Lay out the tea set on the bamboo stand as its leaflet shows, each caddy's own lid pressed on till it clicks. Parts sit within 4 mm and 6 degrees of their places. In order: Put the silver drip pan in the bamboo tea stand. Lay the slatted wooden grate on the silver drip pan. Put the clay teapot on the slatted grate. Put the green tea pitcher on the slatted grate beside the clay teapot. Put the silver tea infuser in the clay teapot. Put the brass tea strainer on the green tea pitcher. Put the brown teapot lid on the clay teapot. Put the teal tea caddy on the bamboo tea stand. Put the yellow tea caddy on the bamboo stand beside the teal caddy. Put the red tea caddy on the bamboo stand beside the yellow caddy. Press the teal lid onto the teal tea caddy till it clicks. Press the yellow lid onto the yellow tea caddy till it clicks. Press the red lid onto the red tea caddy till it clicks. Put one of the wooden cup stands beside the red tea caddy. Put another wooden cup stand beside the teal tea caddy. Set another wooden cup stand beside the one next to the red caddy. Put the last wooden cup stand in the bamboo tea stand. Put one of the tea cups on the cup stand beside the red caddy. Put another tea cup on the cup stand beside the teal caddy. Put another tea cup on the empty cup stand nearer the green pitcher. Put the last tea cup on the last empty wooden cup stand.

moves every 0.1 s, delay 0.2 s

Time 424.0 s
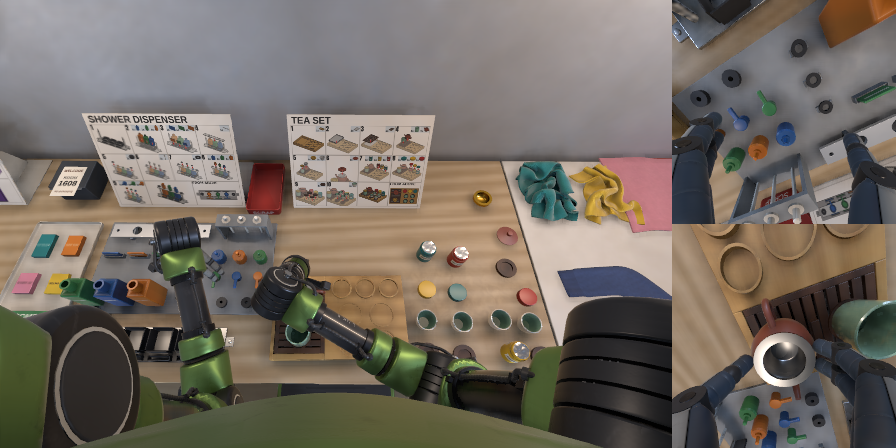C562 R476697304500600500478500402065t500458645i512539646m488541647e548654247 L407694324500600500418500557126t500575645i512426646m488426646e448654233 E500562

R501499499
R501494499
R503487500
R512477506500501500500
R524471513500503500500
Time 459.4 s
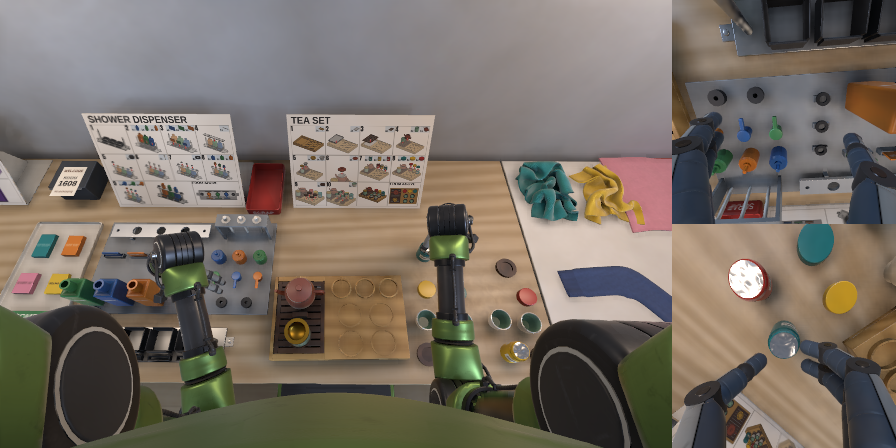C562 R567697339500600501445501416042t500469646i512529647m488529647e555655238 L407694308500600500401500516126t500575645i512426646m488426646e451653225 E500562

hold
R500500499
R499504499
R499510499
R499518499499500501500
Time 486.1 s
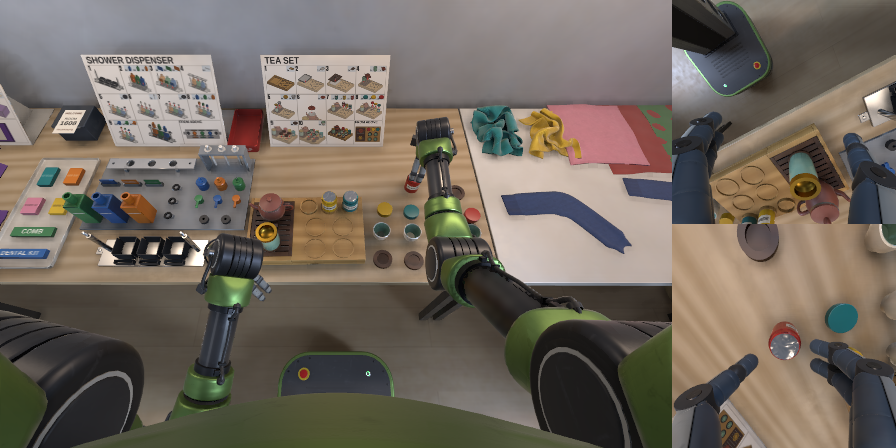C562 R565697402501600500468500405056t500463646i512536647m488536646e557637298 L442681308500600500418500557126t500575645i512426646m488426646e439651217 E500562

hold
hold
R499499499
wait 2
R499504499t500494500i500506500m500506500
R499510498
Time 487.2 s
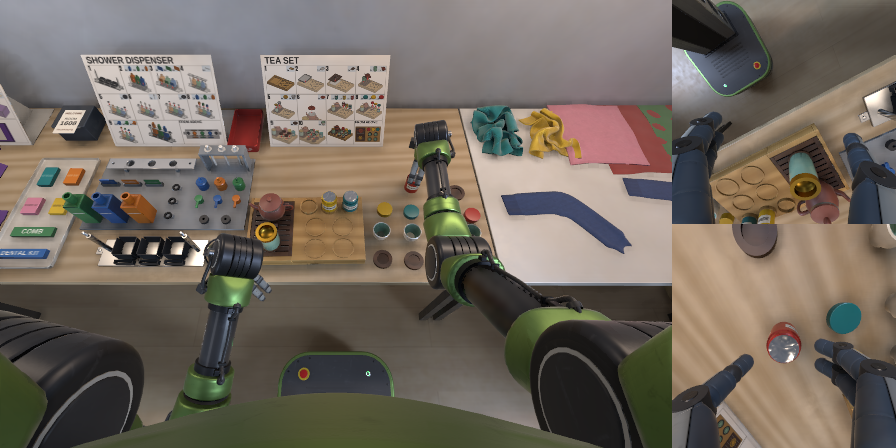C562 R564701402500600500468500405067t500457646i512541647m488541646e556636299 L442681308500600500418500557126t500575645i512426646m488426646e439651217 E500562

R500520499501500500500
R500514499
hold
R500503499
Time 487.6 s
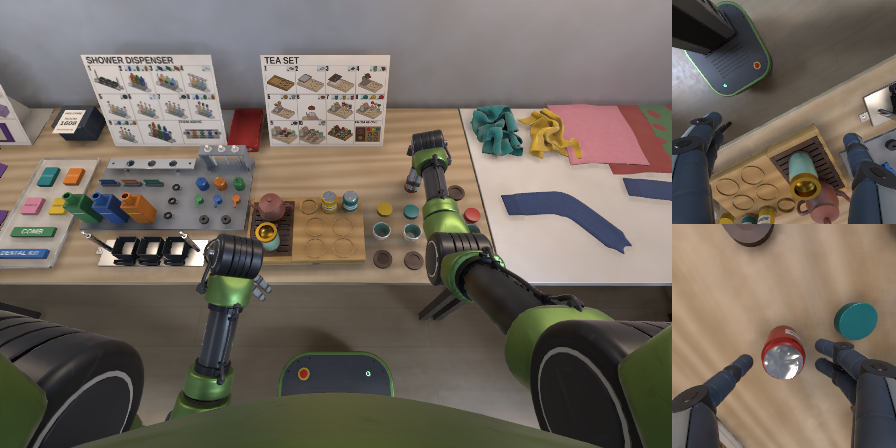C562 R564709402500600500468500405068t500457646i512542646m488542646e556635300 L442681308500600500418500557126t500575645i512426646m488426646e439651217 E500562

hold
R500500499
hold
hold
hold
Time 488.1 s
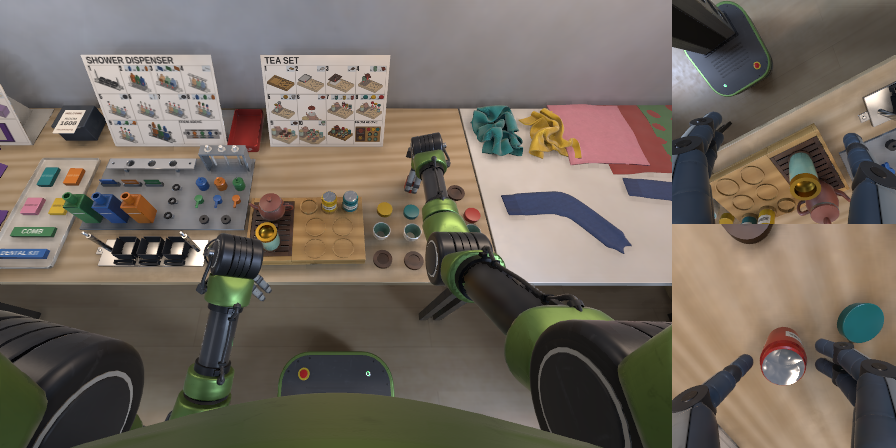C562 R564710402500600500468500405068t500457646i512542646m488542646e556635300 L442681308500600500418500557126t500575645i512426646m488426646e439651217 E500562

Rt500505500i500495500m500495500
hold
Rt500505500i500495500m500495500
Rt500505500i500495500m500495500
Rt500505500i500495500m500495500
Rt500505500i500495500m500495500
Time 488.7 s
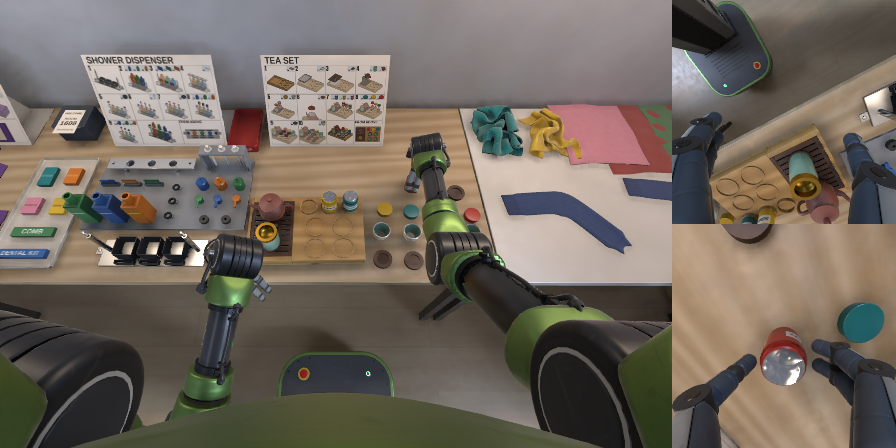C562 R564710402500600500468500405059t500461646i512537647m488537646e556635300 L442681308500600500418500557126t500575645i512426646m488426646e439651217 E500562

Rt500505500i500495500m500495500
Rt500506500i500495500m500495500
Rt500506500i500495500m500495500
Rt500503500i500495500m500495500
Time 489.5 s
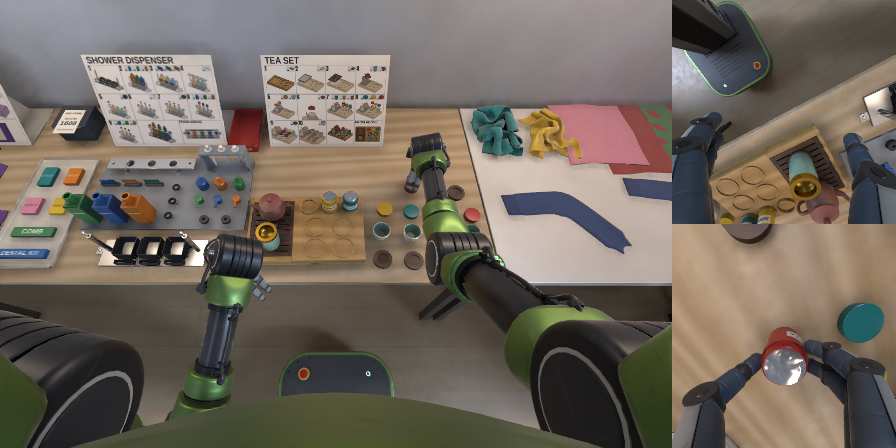C562 R564710402500600500468500405043t500470646i512530647m488529647e556635300 L442681308500600500418500557126t500575645i512426646m488426646e439651217 E500562

R500496499t500524491
R500490499t500523492i500479494
R500477499m500481494
R499458499
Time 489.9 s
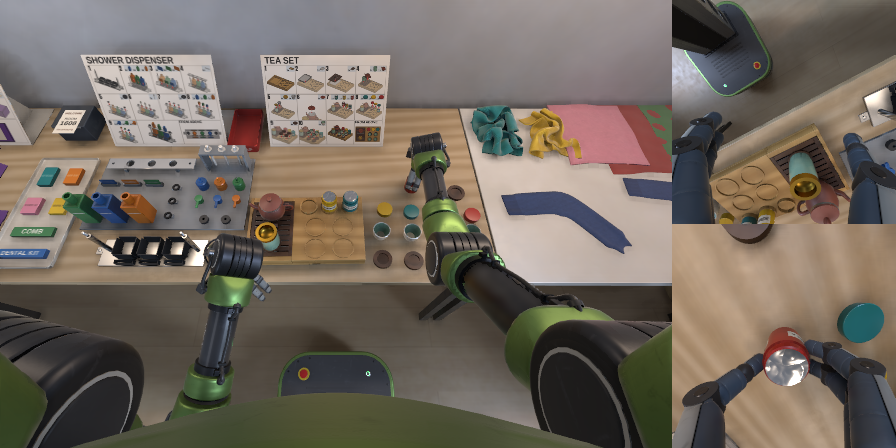C562 R564710402500600500468500405039t500473645i512530647m488528647e556635300 L442681308500600500418500557126t500575645i512426646m488426646e439651217 E500562

R496442498
R490432496
R480431493
R468434490
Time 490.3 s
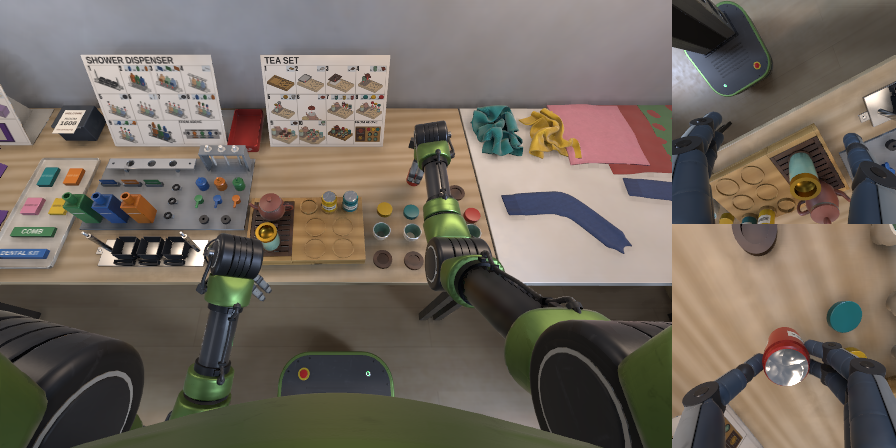C562 R563697402500600501468501405039t500473645i512530647m488528646e556637298 L442681308500600500418500557126t500575645i512426646m488426646e439651217 E500562

R455444486
R443457482
R435471479
R430483478
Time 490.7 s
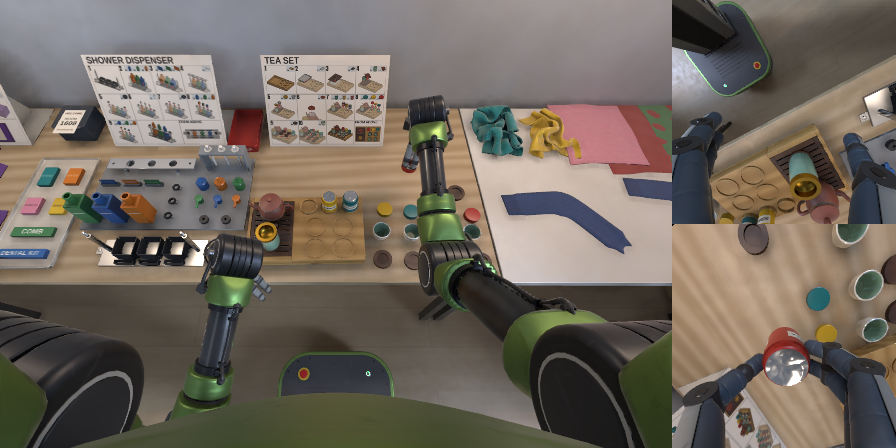C562 R555679399500600501468501405039t500473645i512530647m488528646e553638297 L442681308500600500418500557126t500575645i512426646m488426646e439651217 E500562

R428491478
R427495478
R426498478
R427499477
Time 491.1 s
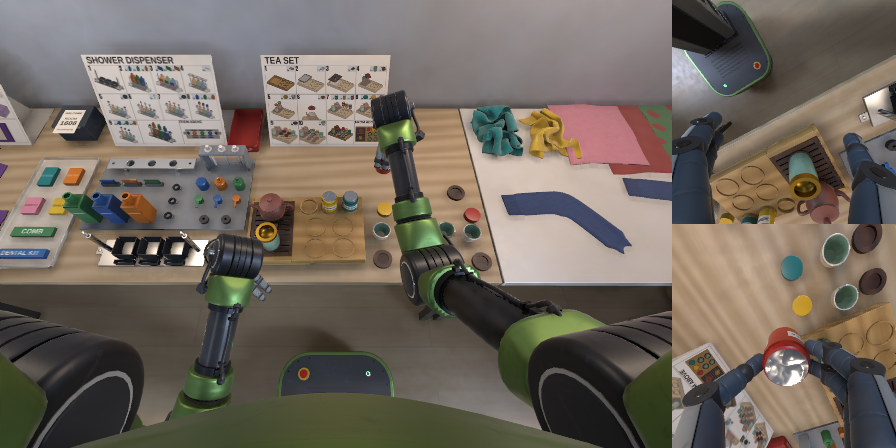C562 R531672392500600501468501405039t500473645i512530647m488528646e545639294 L442681308500600500418500557126t500575645i512426646m488426646e439651217 E500562

R427500477
R427502477
R428507478
R430516478
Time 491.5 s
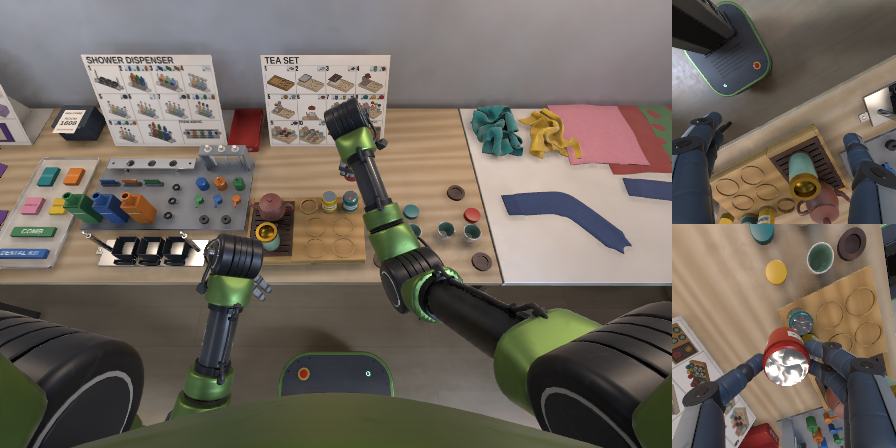C562 R508672385500600500468500405039t500473645i512530647m488528646e536639291 L442681308500600500418500557126t500575645i512426646m488426646e439651217 E500562

R437528480
R447542483
R462547487
R478545491
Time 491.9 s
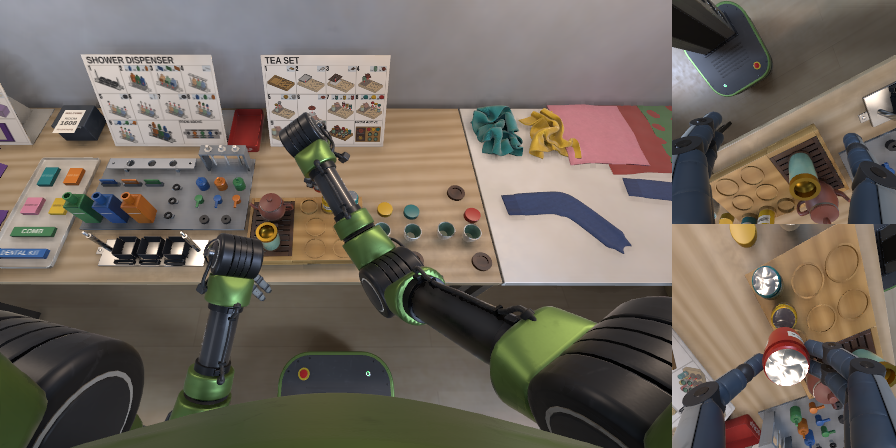C562 R486677379500600500468500405039t500473645i512530647m488528646e527637290 L442681308500600500418500557126t500575645i512426646m488426646e439651217 E500562

R490532495
R497518498
hold
hold
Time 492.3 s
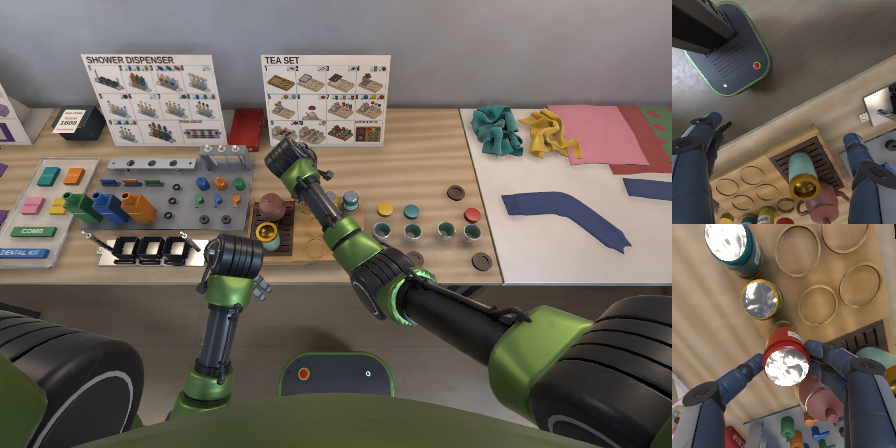C562 R478691376500600500468500405039t500473645i512530647m488528646e523636289 L442681308500600500418500557126t500575645i512426646m488426646e440651217 E500562

Rt500522493
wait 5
R502499499
hold
hold
hold
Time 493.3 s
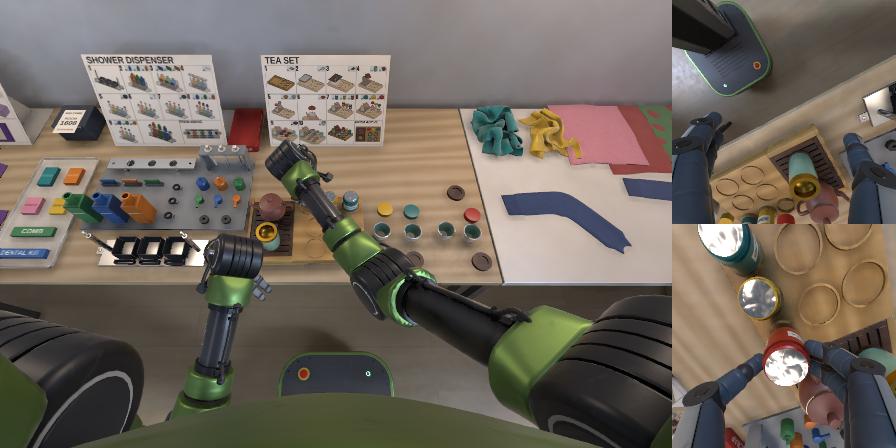C562 R478692376500600500468500405039t500473645i512530647m488528646e523636289 L442681308500600500418500557126t500575645i512426646m488426646e439651217 E500562

R501503499
R501508499500499500500
R501514500
R501518500500498500500
R501518500
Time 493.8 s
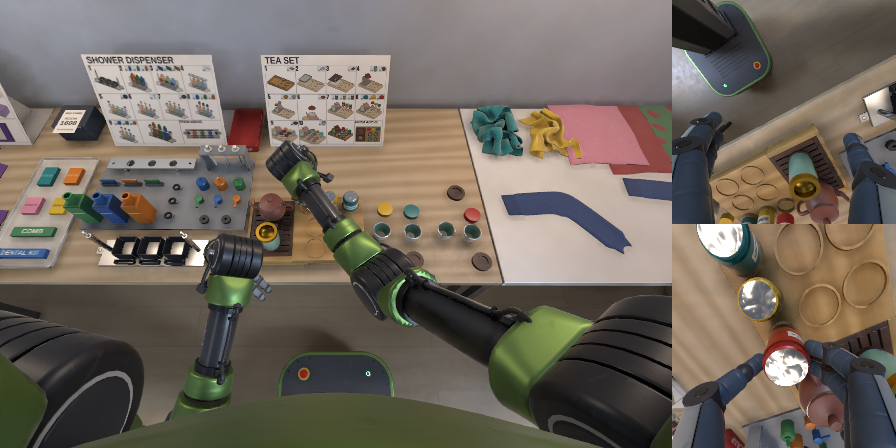C562 R478693376500600500468500405039t500473645i512530647m488528646e523636289 L442681308500600500418500557126t500575645i512426646m488426646e439651217 E500562

R500516500
R500512499
R500508499
R501505498
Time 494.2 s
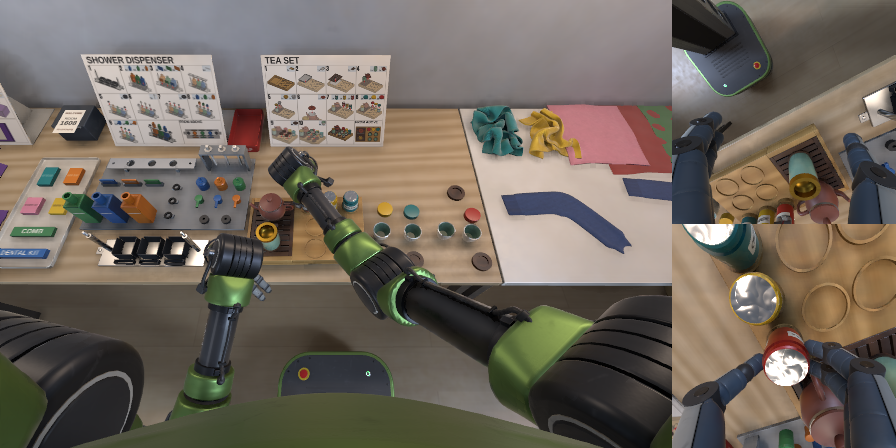C562 R478699377500600500470500405039t500473645i512530647m488528646e523636289 L442681308500600500418500557126t500575645i512426646m488426646e439651217 E500562

hold
hold
hold
Rt500516496i500484496m500485496
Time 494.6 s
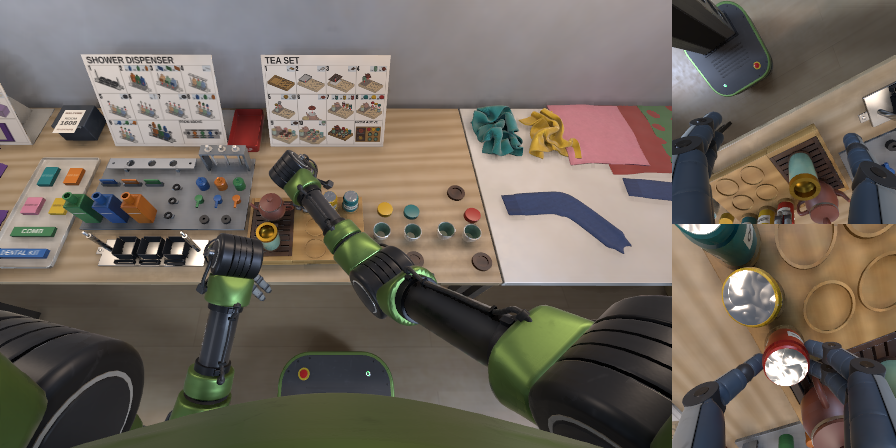C562 R478701377500600500470500405039t500473645i512530647m488528646e522635289 L442681308500600500418500557126t500575645i512426646m488426646e439651217 E500562

Rt500506499i500494499m500495499
Rt500499500i500501500m500501500
Rt500498500i500502500m500502500
Rt500498500i500504500m500503500
Rt500497500i500504500m500504500
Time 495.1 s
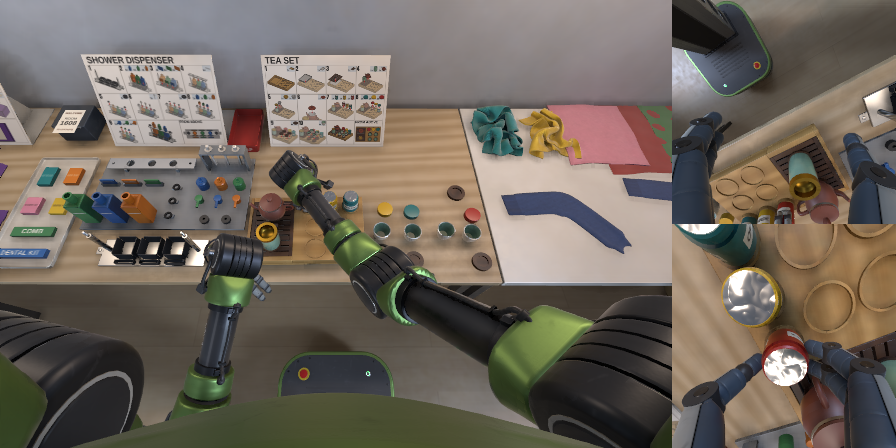C562 R478701377500600500470500405041t500471645i512530647m488528646e522636289 L442681308500600500418500557126t500575645i512426646m488426646e439651217 E500562

Rt500493500i500505500m500506500
Rt500493500
Rt500495500
Rt500498500
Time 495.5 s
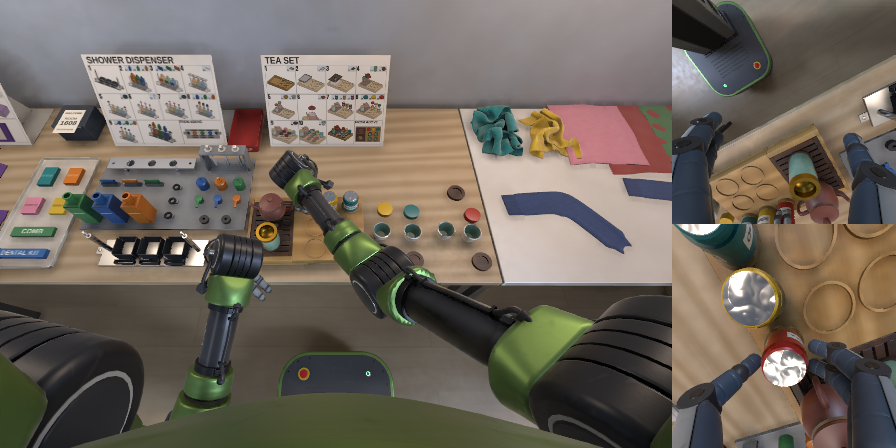C562 R478701376500600500470500405050t500467645i512534647m488533646e522636289 L442681308500600500418500557126t500575645i512426646m488426646e439651217 E500562

hold
R501494499
R502487499
R504473499500502500500
R510461499500504500500
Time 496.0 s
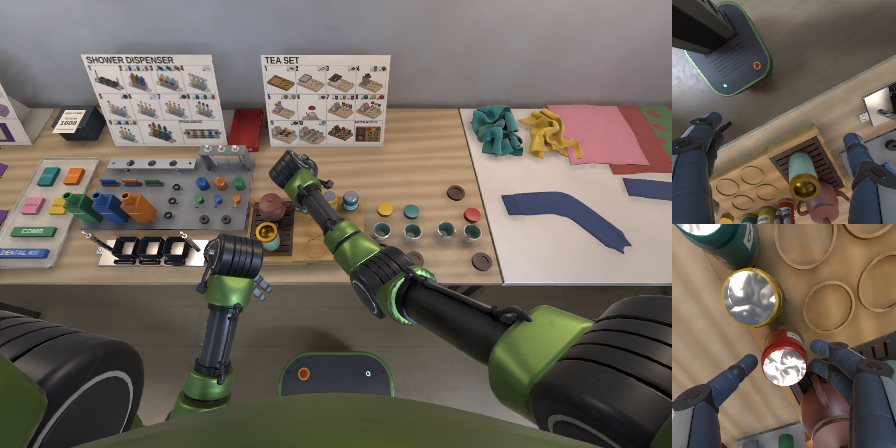C562 R478701376500600500470500405057t500462645i512536647m488536646e522636289 L442681308500600500418500557126t500575645i512426646m488426646e439651217 E500562

R526456499500508500500
R544459499500511500500
R560469498500512500500
R568479498499512500500
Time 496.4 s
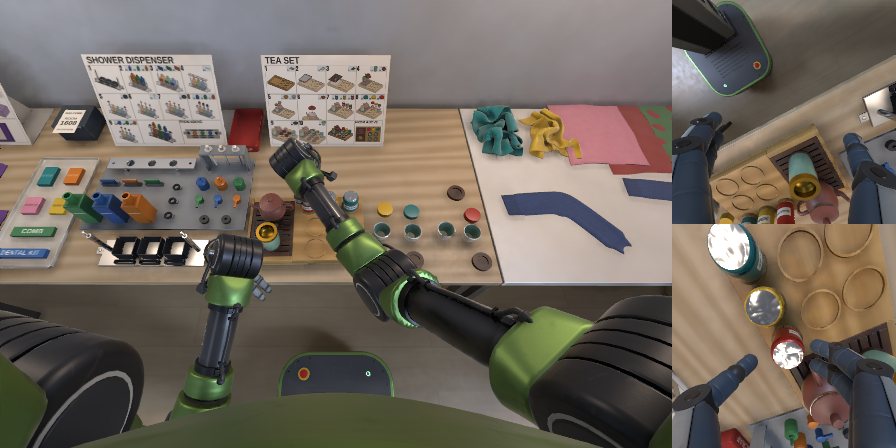C562 R482689377500600500465500406057t500462645i512536647m488536646e524637288 L442681308500600500418500557126t500575645i512426646m488426646e440651217 E500562

R572488498499512499500
R574494498499511499500
R574497498500511499500
R574499498500510500500
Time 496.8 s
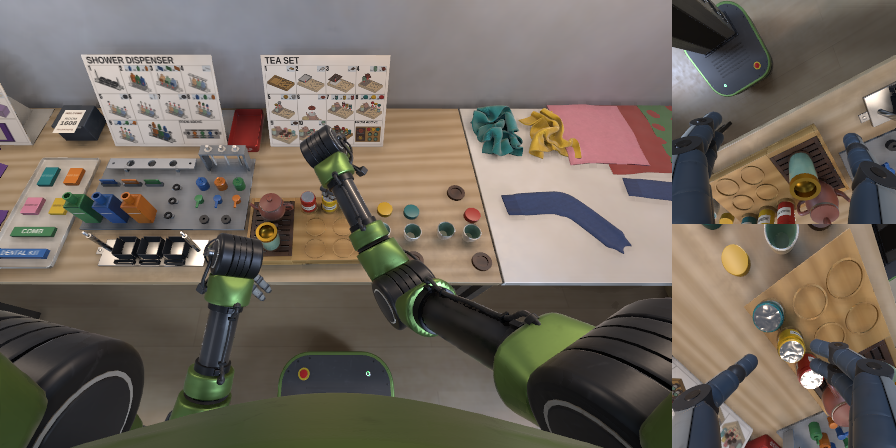C562 R503683377500600500452500412057t500462645i512536647m488536646e533641286 L442681308500600500418500557126t500575645i512426646m488426646e439651217 E500562

R574500498500511500500
R574501498500511499500
R573504499500511499500
R572511498500511499500
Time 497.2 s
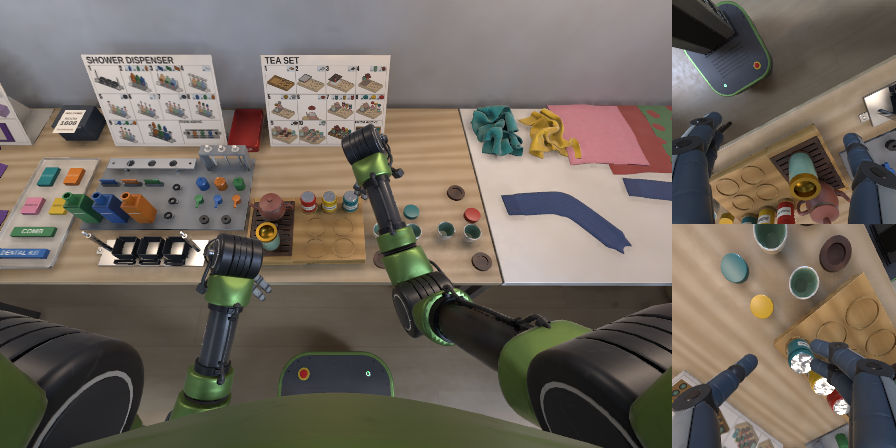C562 R527682376499600500442500418057t500462645i512536647m488536646e542645282 L442681308500600500418500557126t500575645i512426646m488426646e439651217 E500562

R568521499500512500500
R562533498500514500500
R550546498500514499500
R538553498501513499500
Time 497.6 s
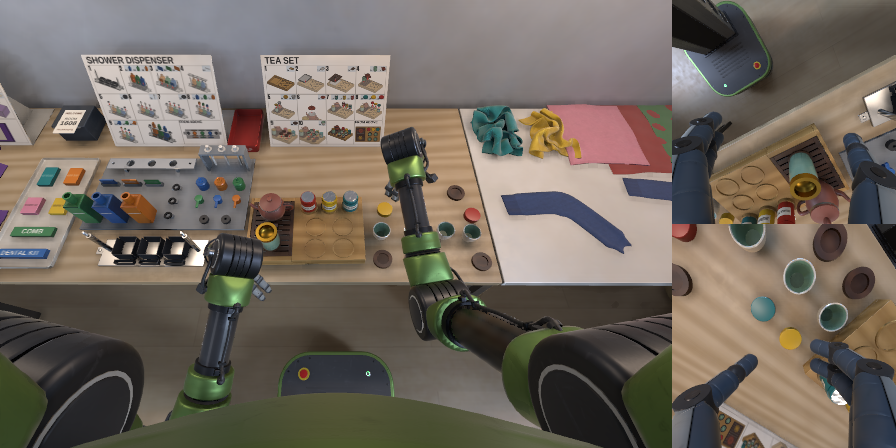C562 R549687376500600499432499426057t500462645i512536647m488536646e549647280 L442681308500600500418500557126t500575645i512426646m488426646e439651217 E500562

R523550498501510499500
R512540498501508499500
R504525499
R501512499
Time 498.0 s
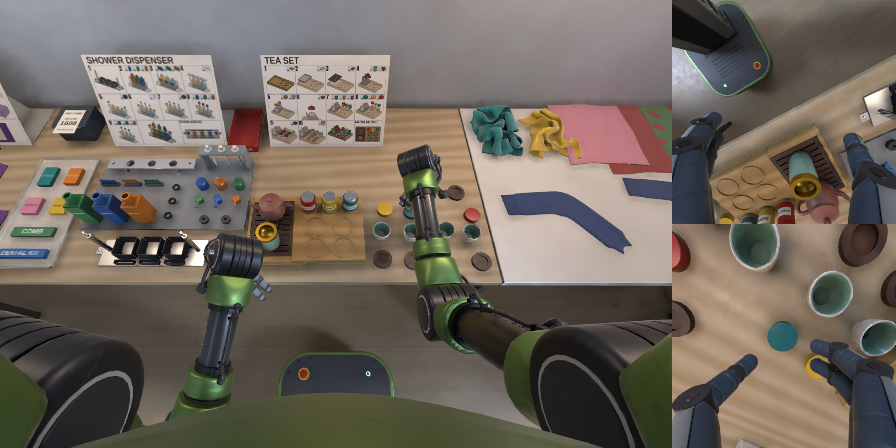C562 R561703376500600500423500436057t500462645i512536647m488536646e553648279 L442681308500600500418500557126t500575645i512426646m488426646e439651217 E500562

hold
R500500499500500500500
hold
hold
hold
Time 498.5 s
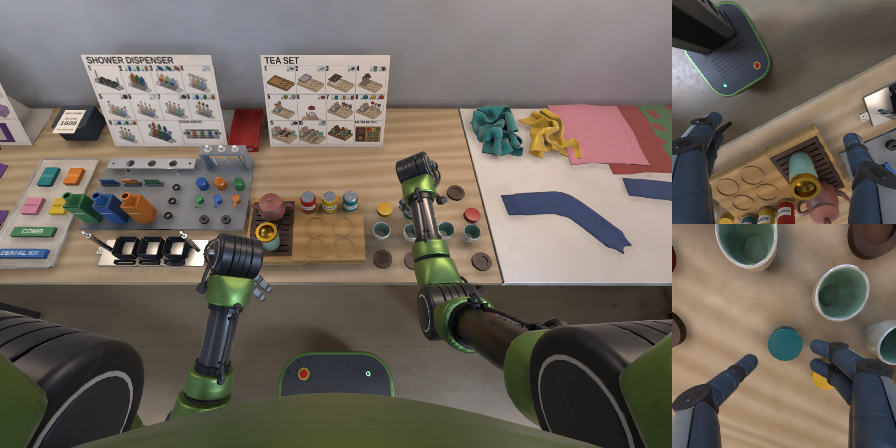C562 R562707376500600500421500439057t500462645i512536647m488536646e553648279 L442681308500600500418500557126t500575645i512426646m488426646e439651217 E500562

hold
hold
R499499499
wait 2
R499503499t500495500i500506500m500506500
R499508499
R499515499
R499521499t500498500i500502500
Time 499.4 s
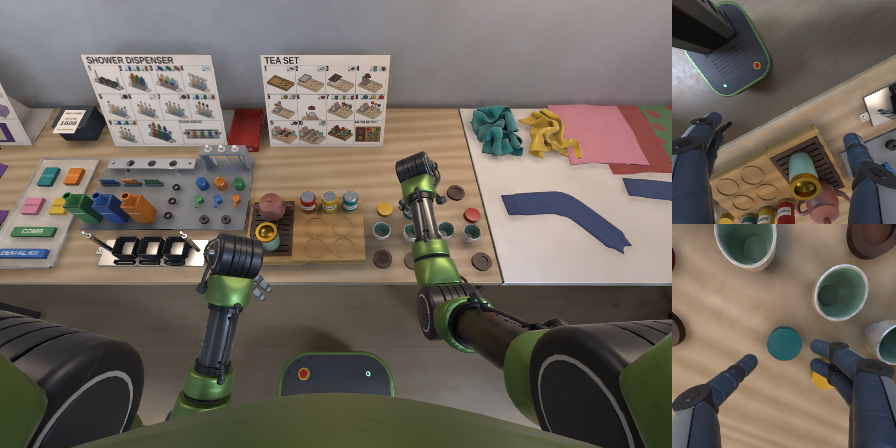C562 R562707376500600500421500439059t500461645i512537647m488537646e553648279 L442681308500600500418500557126t500575645i512426646m488426646e439651217 E500562

R499523499
R499523499
R499518500
R500512499
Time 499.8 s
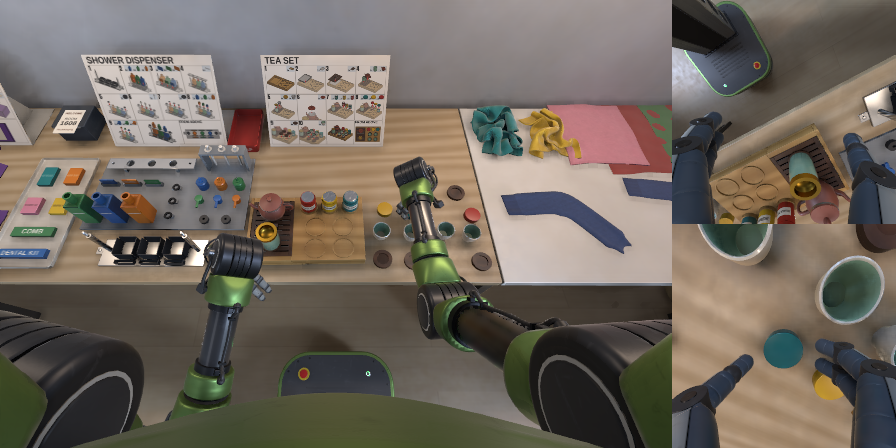C562 R561713376500600499421500439067t500457645i512542647m488541646e553647280 L442681308500600500418500557126t500575645i512426646m488426646e439651217 E500562

R500506499501500501500
hold
hold
hold
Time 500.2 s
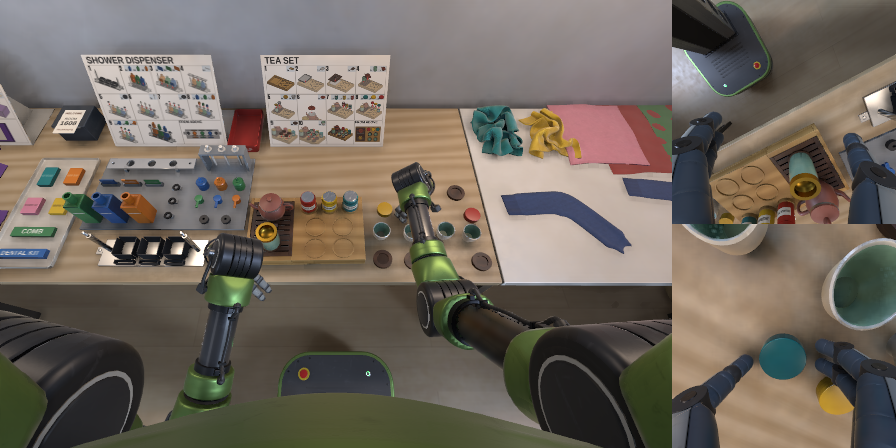C562 R561718376500600500421500439067t500457645i512542647m488541646e553647280 L442681308500600500418500557126t500575645i512426646m488426646e439651217 E500562

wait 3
Rt500505500i500495500m500495500
hold
Rt500505500i500495500m500495500
Rt500505500i500495500m500495500
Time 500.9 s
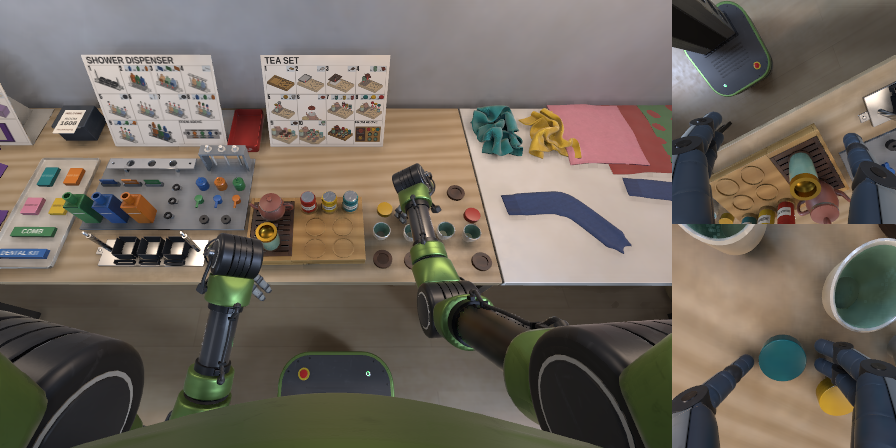C562 R561719376499600500421500439063t500459645i512540647m488540646e553647280 L442681308500600500418500557126t500575645i512426646m488426646e439651217 E500562

Rt500505500i500495500m500495500
Rt500505500i500495500m500495500
Rt500505500i500495500m500495500
Rt500505500i500495500m500495500
Rt500505500i500495500m500495500
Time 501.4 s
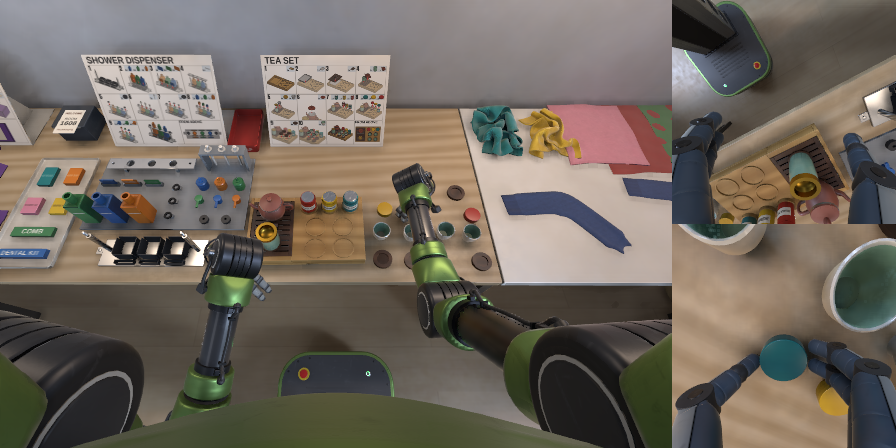C562 R561719376500600500421500439051t500466645i512534647m488533646e553647280 L442681308500600500418500557126t500575645i512426646m488426646e439651217 E500562

Rt500499500i500495500m500501500
R500495500t500508498i500494499m500494499
R500488499t500518495i500487497m500487497
R499473499500498499500t500526491i500483495m500481495
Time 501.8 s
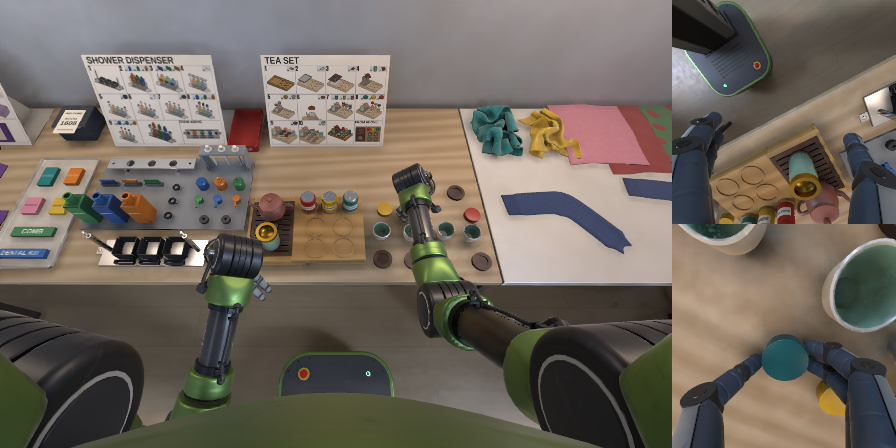C562 R561719376499600500421500439045t500468646i512530647m488531647e553647280 L442681308500600500418500557126t500575645i512426646m488426646e439651217 E500562

R496458499500495499500t500523492i500482495m500481495
R488445500500492500500t500523492i500481494m500479494
R479441499500490500500t500522493
R467445499500489500500
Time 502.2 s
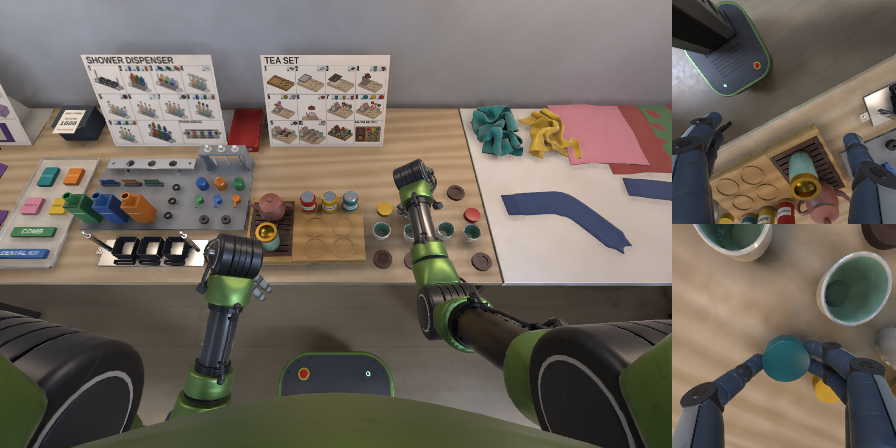C562 R561712376500600500422500437041t500472644i512530647m488530647e553648279 L442681308500600500418500557126t500575645i512426646m488426646e439651217 E500562

R456452499499488500500
R446463500499488500500
R439473500499489500500
R435484500500490500500
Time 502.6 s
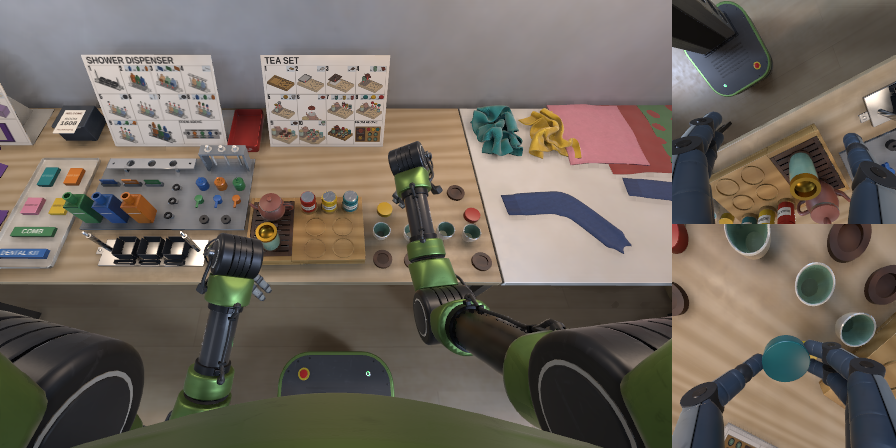C562 R552694376500600501430501429041t500472644i512529646m488530646e550648278 L442681308500600500418500557126t500575645i512426646m488426646e439651217 E500562

R433491501500490500500
R433496500500491500500
R435498500500491501500
R446499500500493501500
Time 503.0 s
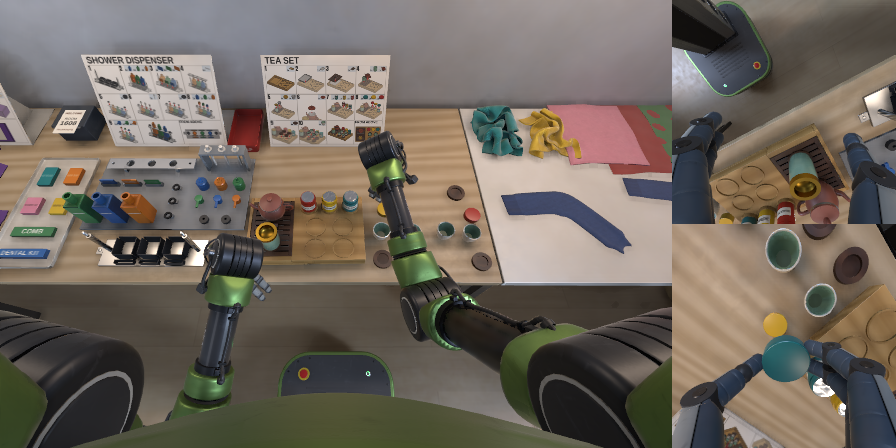C562 R532688377501600500439501421041t500472644i512529646m488530646e544646280 L442681308500600500418500557126t500575645i512426646m488426646e439651217 E500562

R460499500500495501500
R476499500
hold
hold
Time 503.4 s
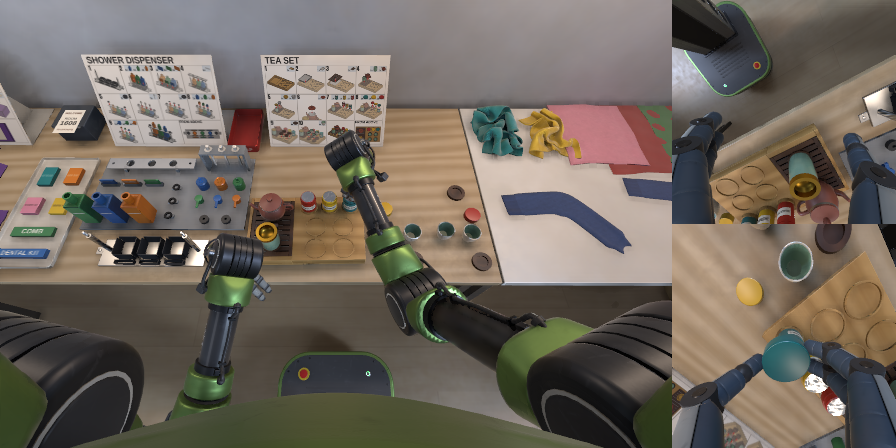C562 R514687377501600500446500416041t500472644i512529646m488530646e538644283 L442681308500600500418500557126t500575645i512426646m488426646e439651217 E500562

hold
hold
hold
hold
hold
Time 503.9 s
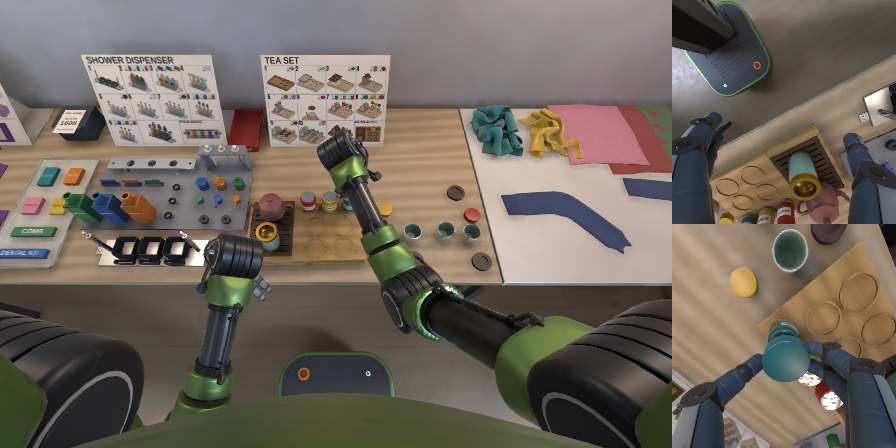C562 R511687377500600500447500415041t500472644i512529646m488530646e537643284 L442681308500600500418500557126t500575645i512426646m488426646e439651217 E500562

hold
R502499499
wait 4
R500504499
R501508499
R501515500
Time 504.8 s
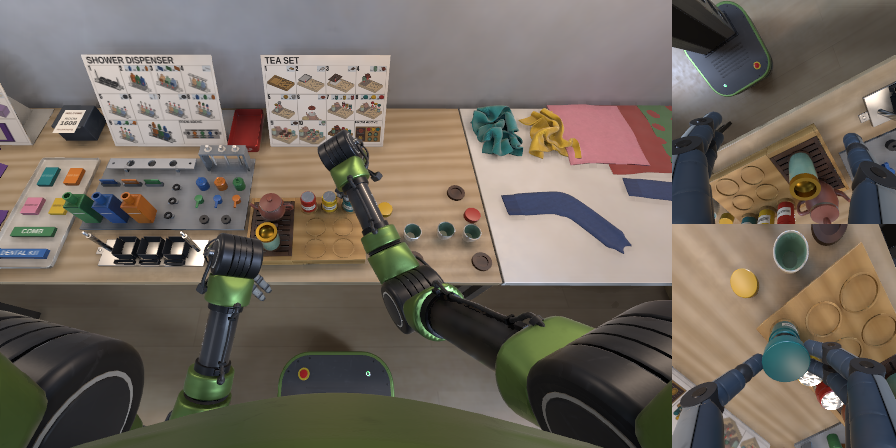C562 R511687377500600500447500415041t500472644i512529646m488530646e537643284 L442681308500600500418500557126t500575645i512426646m488426646e439651217 E500562

R501518500
R501520500
R501518499
R501516499
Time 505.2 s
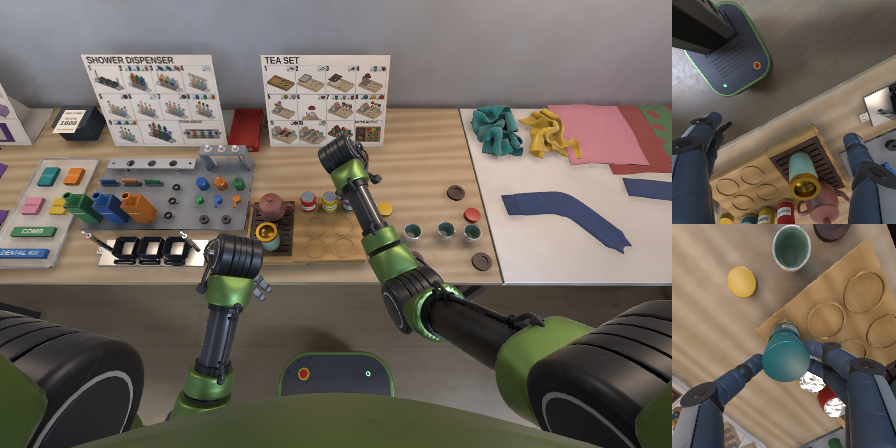C562 R511691377500600500447500415041t500472644i512529646m488530646e537644284 L442681308500600500418500557126t500575645i512426646m488426646e439651217 E500562

R501514499
R501512499
R500509499
hold
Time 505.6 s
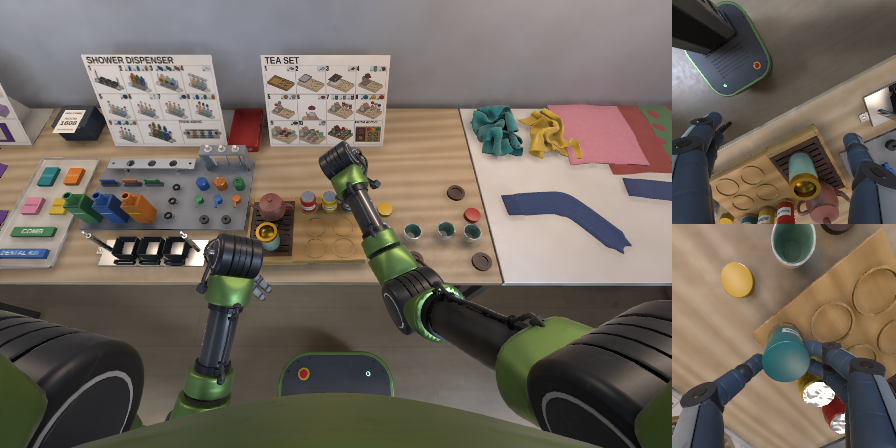C562 R511697377500600500447500415041t500472644i512529646m488530646e537644283 L442681308500600500418500557126t500575645i512426646m488426646e439651217 E500562

R501508499
R501507499
hold
hold
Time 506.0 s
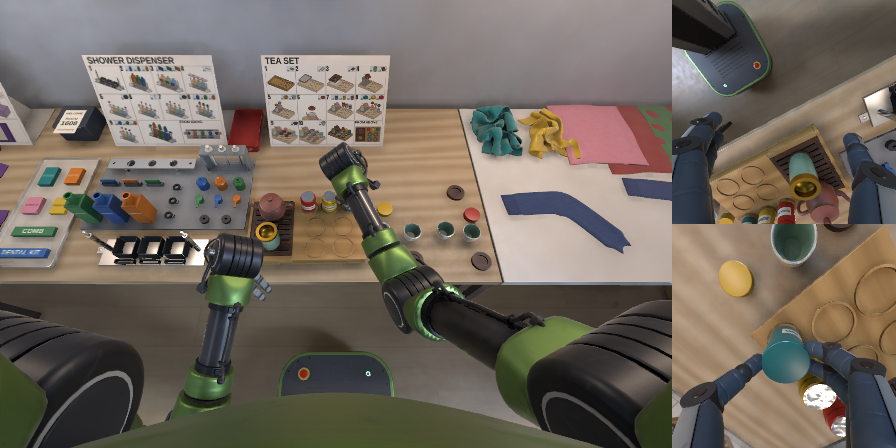C562 R511698378500600500447500415041t500472644i512529646m488530646e537644285 L442681308500600500418500557126t500575645i512426646m488426646e439651218 E500562

R500500500500500500500
hold
hold
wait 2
R500499499500500500500
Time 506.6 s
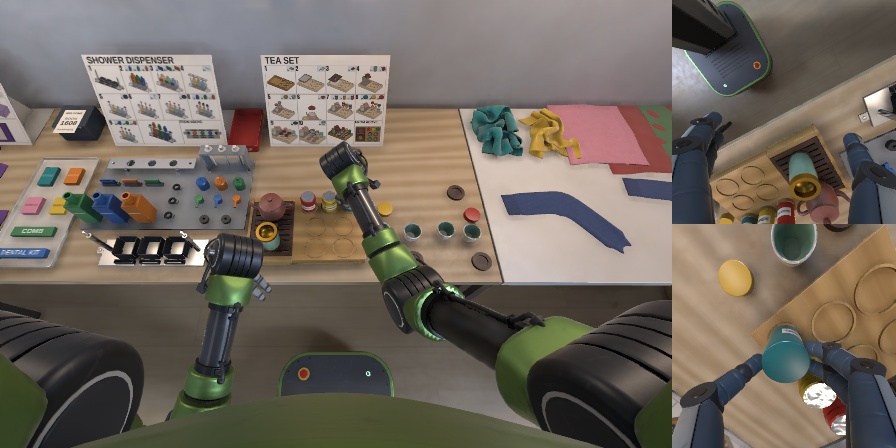C562 R511697378499600500447499415041t500471644i512529646m488530646e537643284 L442681308500600500418500557126t500575645i512426646m488426646e439651218 E500562

hold
hold
hold
hold
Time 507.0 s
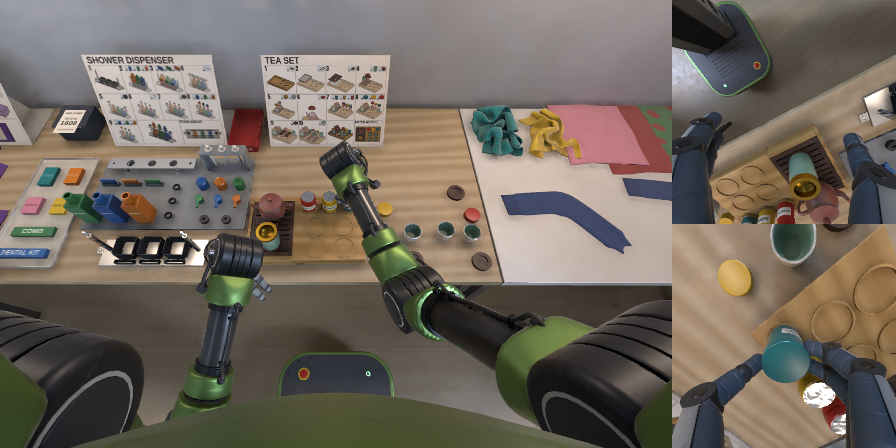C562 R511697378499600499447499415041t500471644i512529646m488530646e537643284 L442681308500600500418500557126t500575645i512426646m488426646e439651217 E500562

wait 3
Rt500520494i500483496m500481495
Rt500509498i500492499m500491499
Rt500499500i500501500m500500501
Rt500498500i500501500m500502500
Rt500498500i500503500m500503500
Rt500497500i500503500m500504500
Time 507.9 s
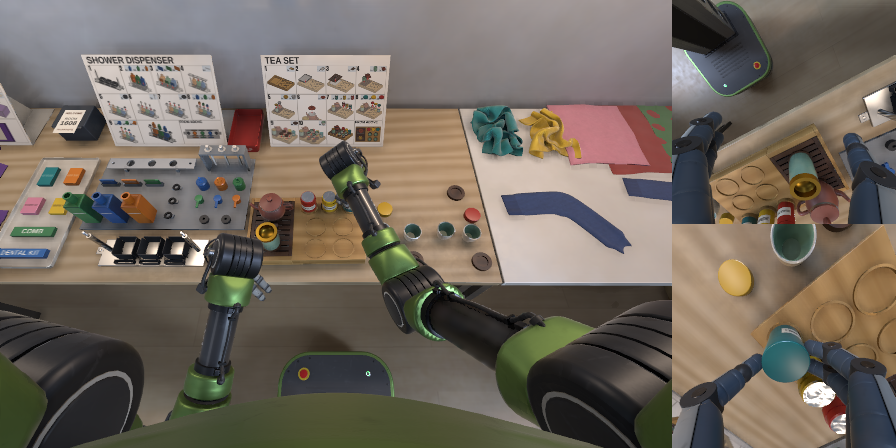C562 R511697378499600499447499415043t500470645i512530646m488531646e537643284 L442681308500600500418500557126t500575645i512426646m488426646e439651217 E500562

Rt500494500i500506500m500506500
Rt500494500m500504500
Rt500495501
hold
